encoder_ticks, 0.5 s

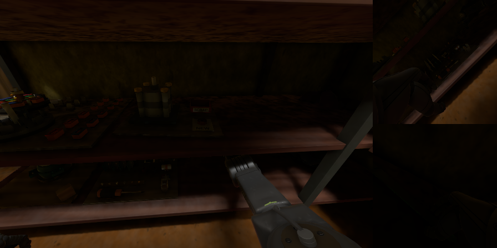R joints 53 37 -3 35 4 -62 33, 599 -617 172, -1 0 -100, 54 -84 -1, 32, tips 13 18 104, 20 63 105, 5 62 105, -8 34 56, -18 33 50. L joints 125 80 -121 144 69 -47 39, 401 180 347, 14 -10 -98, -81 57 -18, 19, tips 13 -17 104, 13 -62 105, 6 -36 62, -8 -34 55, -18 -33 50. Torso joints 22. Base. Head -34 29. Camera 127 -52 719, 72 -50 -48, -57 -82 0
2656,2470,2019,2448,2093,1343,2428,32,13,18,104,20,63,105,5,62,105,-8,34,56,-18,33,50,3474,2955,666,3686,2830,1515,2491,19,13,-17,104,13,-62,105,6,-36,62,-8,-34,55,-18,-33,50,22,0,0,2048,1656,2373

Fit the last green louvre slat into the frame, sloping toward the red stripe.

2652,2471,2020,2451,2094,1344,2428,22,13,22,104,20,56,105,5,55,105,-8,34,56,-18,33,50,3474,2955,666,3686,2830,1515,2492,20,13,-17,104,13,-62,105,6,-36,62,-8,-34,55,-17,-33,49,22,0,0,2048,1657,2373
